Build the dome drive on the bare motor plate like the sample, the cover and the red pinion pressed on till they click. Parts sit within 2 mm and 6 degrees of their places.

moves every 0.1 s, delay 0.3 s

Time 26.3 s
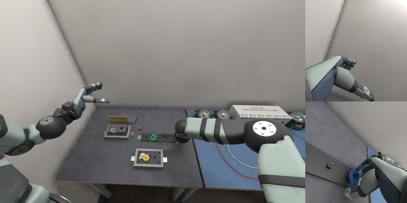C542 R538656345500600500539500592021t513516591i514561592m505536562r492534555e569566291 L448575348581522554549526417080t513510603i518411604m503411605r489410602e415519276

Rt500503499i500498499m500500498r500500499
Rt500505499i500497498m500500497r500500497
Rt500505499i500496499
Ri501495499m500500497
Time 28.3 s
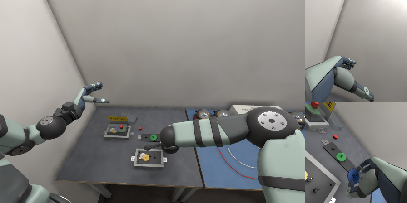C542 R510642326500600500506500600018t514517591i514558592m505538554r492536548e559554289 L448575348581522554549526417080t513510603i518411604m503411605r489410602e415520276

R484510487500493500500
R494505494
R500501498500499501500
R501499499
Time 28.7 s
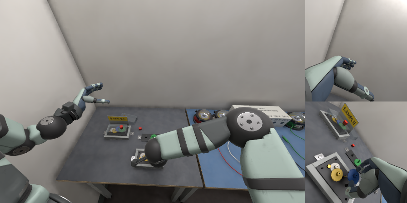C542 R498645317501600500492501600018t514517591i514558592m505538554r492536548e551556290 L448576348581522554549526417080t513510603i518411604m503411605r489410602e416520276

hold
hold
hold
R500501500495500502500
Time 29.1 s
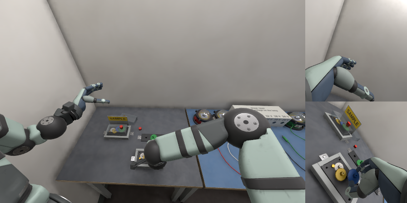C542 R498645317500600499491501600018t514517591i514558592m505538554r492536548e551557290 L448576348581522554549526417080t513510603i518411604m503411605r489410602e415520276

R499503500491500503500
R500505500
R500506499498500501500
R500506498
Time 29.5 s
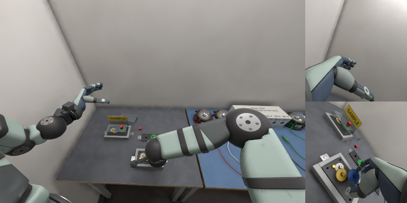C542 R498646317498600493491507599018t514517591i514558592m505538554r492536548e554558291 L448576348581522554549526417080t513510603i518411604m503411605r489410602e415520276

R500506498
R501506499
R501505499
R501503499
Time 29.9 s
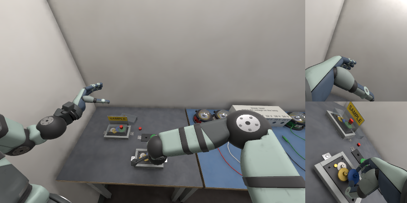C542 R497649317497600491491509599018t514517591i514558592m505538554r492536548e554560291 L448576348581522554549526417080t513510603i518411604m503411605r489410602e415520276

hold
hold
Rt500502499i500497499
Rt500501500i500499500
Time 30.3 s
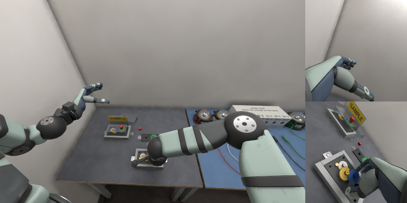C542 R497651317497600491491509599018t514517591i514558592m505538554r492536548e553561292 L448576348581522554549526417080t513510603i518411604m503411605r489410602e415520276

Rt500499500i500501500
hold
Rt500498500i500501500
Ri500501500
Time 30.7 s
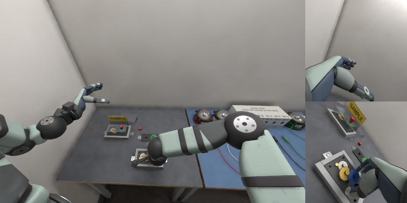C542 R497651317497600491491509599019t514517591i514559592m505538554r492536548e554561292 L448576348581522554549526417080t513510603i518411604m503411605r489410602e415520276

Rt500496500i500503500
Rt499494500i499507500m500499502r500499502
Rt498496500m500500505r500499504
Rt500499500m500499506r500499505
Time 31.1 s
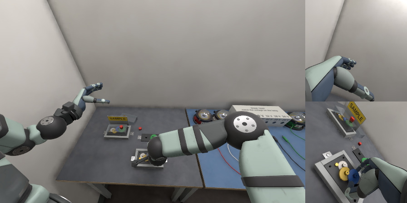C542 R497651317497600491491509599022t514515591i514560592m505538554r492536548e554561292 L448576348581522554549526417080t513510603i518411604m503411605r489410602e415520276

Rt500502499m500500505r500499505
Rm500500504
hold
Rr500500501
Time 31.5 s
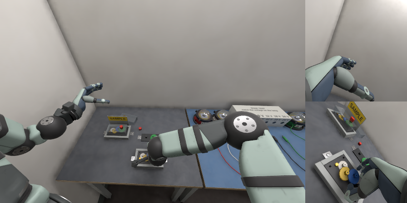C542 R497651317497600491491509599028t513511591i513566592m505537560r492534553e553561292 L448576348581522554549526417080t513510603i518411604m503411605r489410602e415520276

hold
R501498499t500498500i499502500
R501490500t500497501i499503500
R501483504501498499500e503491497
R501486518503494495500t500498500e501494498
R503492533505490492500e498499500
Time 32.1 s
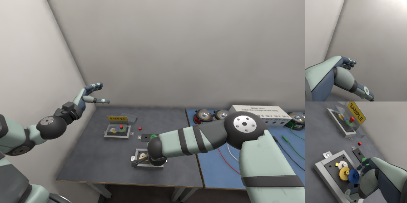C542 R497650317497600491491509599028t513512590i513567592m505537562r492534555e554560291 L448576348581522554549526417080t513510603i518411604m503411605r489410602e415520276

R503498543506487490500
R504503546506486490500
R504504541505488491500
R503503532504490492500
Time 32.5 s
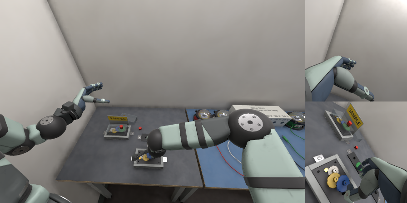C542 R498645328506600496481505598031t513509591i513569592m505537562r492534555e553558291 L448575348581522554549526417080t513510603i518411604m503411605r489410602e415520276

R502501518503494496500
hold
hold
hold
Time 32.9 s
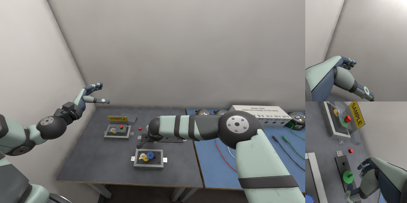C542 R500647344519598504466503594031t513509591i513569592m505537562r492534555e549560291 L448576348581522554549526417080t513510603i518411604m503411605r489410602e415520276

hold
R501505499501500499500
R502511499
R504517499501500499500
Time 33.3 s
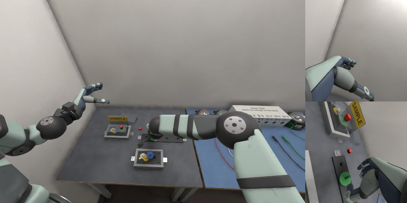C542 R500647345519598505465502594031t513509591i513569592m505537562r492534555e549560291 L448576348581522554549526417080t513510603i518411604m503411605r489410602e415520276

R505519499502500499500
R504517499t500501500i500499500
R503512499
R502505499
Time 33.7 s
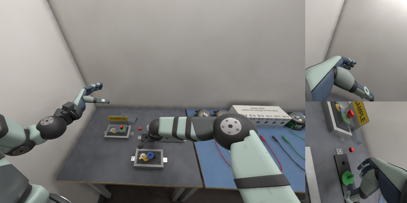C542 R501653345521598506465501594031t513509591i513569592m505537562r492534555e548564292 L448576348581522554549526417080t513510603i518411604m503411605r489410602e415520276

hold
hold
Rt501504500i501496500
Rt501506500i501495500
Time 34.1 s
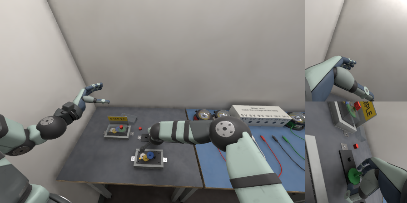C542 R502657345521597507465500594030t513510591i513569592m505537562r492534555e548566293 L448576348581522554549526417080t513510603i518411604m503411605r489410602e415520276

Ri501495500
Ri500495500
Rt500502500i500495500
Rt499498499i500499499
Rt499500499i500498499m500500498r500500499
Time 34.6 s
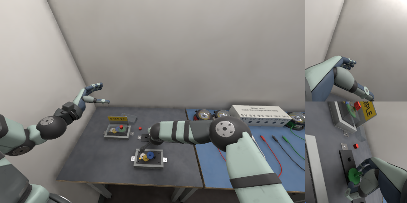C542 R502657345521597507465500594023t514515591i514564592m505537562r492534555e548566293 L448576348581522554549526417080t513510603i518411604m503411605r489410602e415520276

Rt500501499m500500497r500500497
Rt500502500i500497500
Rt500503500i500497499m500500497
Ri500496499r500500498
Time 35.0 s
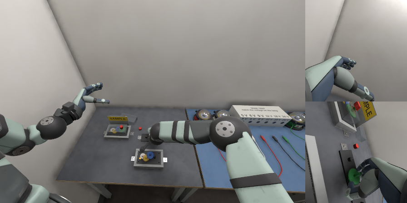C542 R502657345521597507465500594022t513515590i514562591m505537561r492534555e548566293 L448576348581522554549526417080t513510603i518411604m503411605r489410602e415520276

Ri501496499m500500497
Rr500501498
R501498499
R500494499
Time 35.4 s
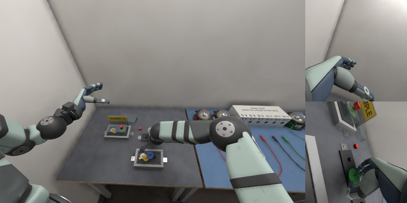C542 R502657345521597507465500594021t513516590i514561591m505537557r492534551e548566293 L448576348581522554549526417080t513510603i518411604m503411605r489410602e415520276

R499489498
R498485497500501501500
R499481491500503503500e506491498
R500476482499506505500e511487497
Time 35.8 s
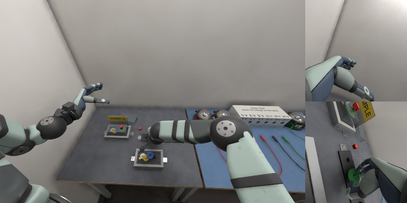C542 R502655345521598507465500594021t513516591i514561591m505537556r492535550e548565292 L448576348581522554549526417080t513510603i518411604m503411605r489410602e415520276

R502475472499508507500
R504478462499510508500
R505484456498510508500
R505489454498510508500
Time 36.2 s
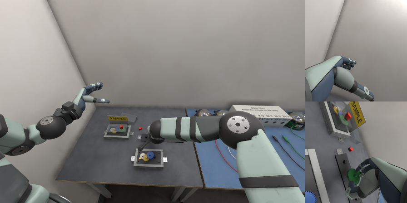C542 R501645338514599505472499596021t513516591i514561591m505537556r492535550e553558291 L448575348581522554549526417080t513510603i518411604m503411605r489410602e415519276

R505497459498510508500
R505506469498508506500
R503509481498505504500e501508503
R501505491
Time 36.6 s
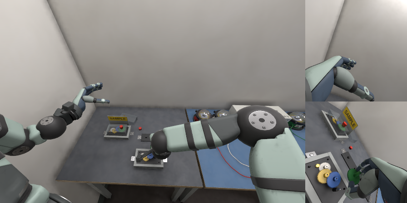C542 R503641320503600502487499599021t513516591i514561591m505537556r492535550e557553289 L448575348581522554549526417080t513510603i518411604m503411605r489410602e415520276

hold
hold
hold
R501502498503500504500
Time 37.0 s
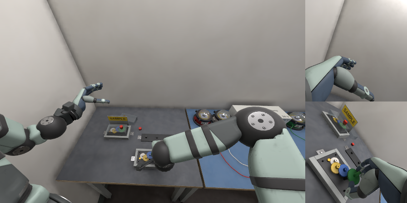C542 R503643315499600500492500600021t513516591i514561591m505537556r492535550e557555290 L448576348581522554549526417080t513510603i518411604m503411605r489410602e415520276

R501504498506500508500
R502505498505501506500
R501506499
R500506499
R500506499
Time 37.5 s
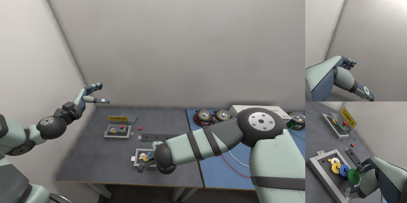C542 R503645315492600505492494600021t513516591i514561591m505537556r492535550e559557290 L448576348581522554549526417080t513510603i518411604m503411605r489410602e415520276

R501506499
R501506499
hold
R501501499
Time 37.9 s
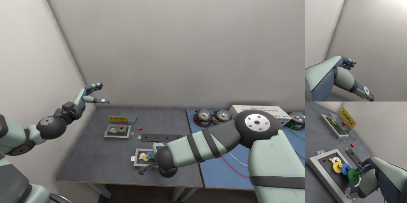C542 R503648315492600506493494600021t513516591i514561592m505537556r492535550e558559291 L448576348581522554549526417080t513510603i518411604m503411605r489410602e415520276

hold
hold
Rt501502499i500497499
Rt500501500i500499500
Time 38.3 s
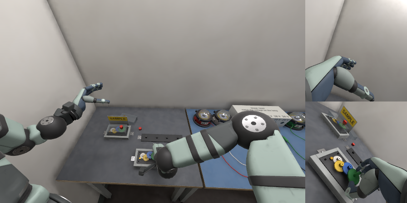C542 R503649315492599506493493600020t513516591i514561591m505537556r492535550e558560291 L448576348581522554549526417080t513510603i518411604m503411605r489410602e415520276

Rt500499500i500501500
Rt499499500
Rt499498500i500501500
Ri500502500
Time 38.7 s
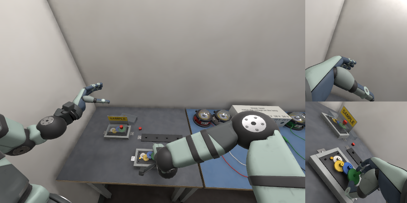C542 R503649315492599506493494600021t514516591i514561591m505537556r492535550e558560291 L448576348581522554549526417080t513510603i518411604m503411605r489410602e415520276

Rt499496500i499504500
Rt499495500i499506500m500500502r500500502
Rt499496500m500500504r500499503
Rt500499500m500500505r500499504
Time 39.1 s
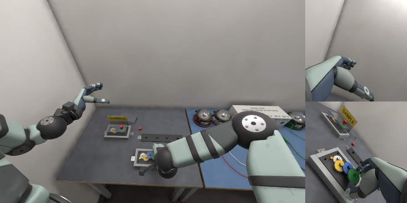C542 R503649315492600506493494600023t513514591i514563591m505537556r492535550e558560291 L448576348581522554549526417080t513510603i518411604m503411605r489410602e415520276

Rr500499503
Rm500500503r500500502
hold
Rr500500501
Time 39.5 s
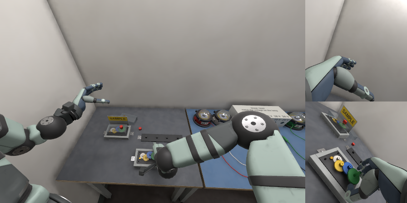C542 R503649315492600506493494600030t512510591i513568591m505537560r492534553e558560291 L448576348581522554549526417080t513510603i518411604m503411605r489410602e415520276

hold
R500498499 L502500500
R500491499 L505507510503501502500
R501482499501500500500 L509516521505501505500e482524522
R503472499503501500500 L512525530506501509500e478532527
R507463499504502499500 L515529534506502513500
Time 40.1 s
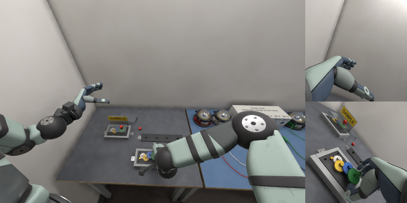C542 R503648315492600506493494600029t513510591i513568591m505537562r492534555e558559291 L449576349581522554549527417080t513510603i518411604m503411605r489410602e414522279

R515457499505503498500e506463483 L516529532505501516500
R523456500505504498500e511459477 L517528526503501518500t500499501i500502501m500502500r500502500
R530458500505504499500e521465476 L517525520502501519500t500496501i500505501m500505500r500505500
R534461501505504499500 L515523516501500519500r500505500
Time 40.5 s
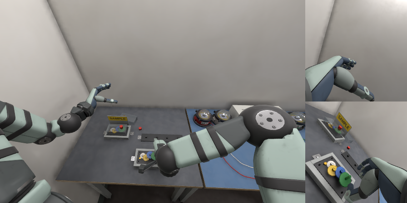C542 R505635315493599510494489599029t513510591i513568591m505537562r492534555e560546286 L454587362579530554541540418080t513510603i518411604m503411605r489410602e410534291

R537467502505503498500 L512521513499500519500t500494501i500505500m500505500r500505500
R540470503506503498500 L511520512498500519500t500494500i500504500m500505500r500505500
R543472502506504499500 L511518510498500518500t500494501i500502500m500501500
R544474502506504499500 L511518507497500518500t500480501i500510501m500506500
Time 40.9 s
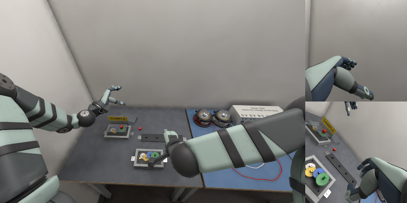C542 R518618317496598518500482598029t513510591i513568591m505537562r492534555e571534275 L460599371568549554528552419079t513507604i518416605m503415605r490415602e418535300

R545476503506503498500e545505471 L511516505497500519500t500499500i500501500m500501500r500501500
R546478503506503498500e546511469 L510516504496500519500t500487500i500508501m500505500
R546480503505504499500e544514467 L509515504496500518500t500509499i500496499m500499500
R545480503505504499500 L509514503496500518500
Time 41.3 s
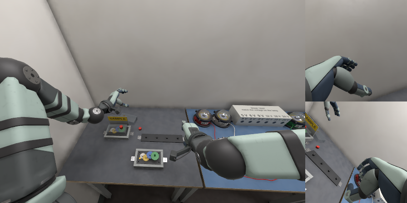C542 R537606319499596527504473596029t513510591i513568591m505537562r492534555e590532262 L464609376552568552512554417060t513494606i518423606m503420605r490419602e431532303

R539483502505503499500 L509514502496499518500
R530487501504502499500 L508514501496499518500i500498500
R516493500 L507514500495500518500
R505497500501501500500 L506514500495500518500
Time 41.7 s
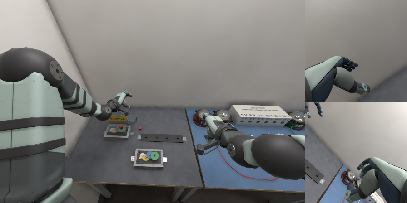C542 R556597321502594534509465593029t513510591i513568591m505537562r492534555e606538248 L467616378532582547497550414065t513499605i518421605m503420605r490419602e446528303

L506513500495499518500
L507512500495499518500
L507512499495499519500
L506513498495499518500
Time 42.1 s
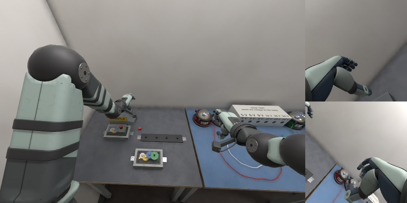C542 R562595321503593537510463592029t513510591i513568591m505537562r492534555e609540244 L469623378509591541485542410068t513501605i518420605m503420605r490419602e461528302

L506512498494499517500
L505512498494499518500e524512499
L505512498494499518500e517512502
L504513497494499518500e513514505
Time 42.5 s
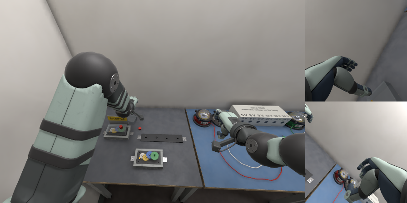C542 R562595321503593537510463592029t513510591i513568591m505537562r492534555e609540244 L471629378483593533476529407068t513501605i518420605m503420605r490419602e475532301

R499500499 L503512498494499517500e509515507
L503512498494499517500e507516509
L503510498495499515500e505516509
L502508498496499512500e504515508
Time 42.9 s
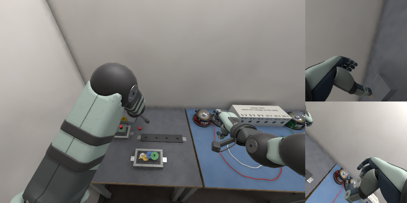C542 R562595321503593537510463592029t513510591i513568591m505537562r492534555e609540244 L473634377458588525472513405068t513501605i518420605m503420605r490419602e481537302

L500505499
L499501499499500502500
hold
hold
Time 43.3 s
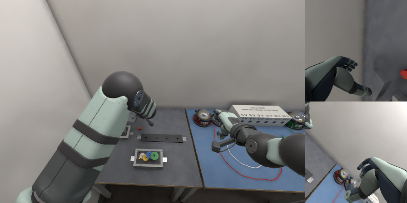C542 R562595321503593537510463592029t513510591i513568591m505537562r492534555e609540244 L473638376441579518471501404068t513501605i518420605m503420605r490419602e482542305

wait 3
R498499499
R497499499 L498499499
hold
hold
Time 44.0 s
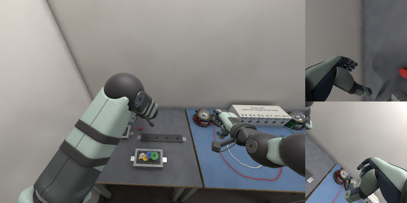C542 R562595321503593537510463592029t513510591i513568591m505537562r492534555e609540244 L473638376441579518471500404068t513501605i518420605m503420605r490419602e483542305

hold
L496510499e495509509
L493521498500501500500e490515515
R498500500 L490530498e493522517
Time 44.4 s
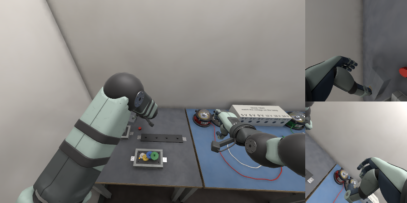C542 R562595321503593537510463592029t513510591i513568591m505537562r492534555e609540244 L473638376441579518471500404068t513501605i518420605m503420605r490419602e483542305

L490533499500501501500e498526515
L492529500
L495521500
L497510500
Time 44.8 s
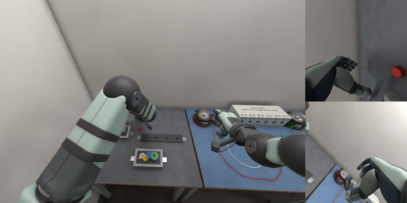C542 R561595321503593537510463592029t513510591i513568591m505537562r492534555e609540245 L470648376441579518470500404068t513501605i518420605m503420605r490419602e480551311

L498503499
hold
Lt500499500i500501500m500502500r500502500
Lt500496500i500504500m500505500r500505500
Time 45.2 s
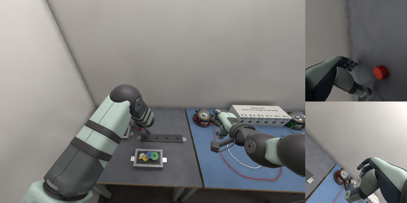C542 R561595321503593537510463592029t513510591i513568591m505537562r492534555e609540245 L468656376440578518470500405068t513501605i518420605m503420605r490419602e480556313

Lr500505500
Lt500496500i500504500m500505500r500505500
Lt500497500i500504500m500505500r500505500
Lt500496500i500505500m500505500r500505500
